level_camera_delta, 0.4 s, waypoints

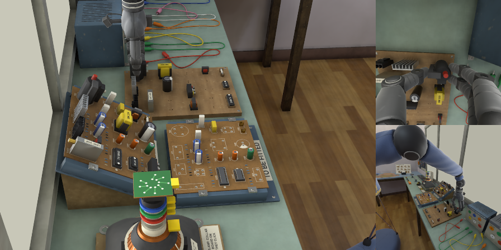R -132 764 1208, 1 100 0, -10 0 100, 42, tips 0 -32 176, 15 33 178, -15 33 178. Base. Camera 1591, 2 64 77, 100 -3 0

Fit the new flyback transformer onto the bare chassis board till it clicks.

R500491501500500500485t500522493i500482495m500482495 B500500500
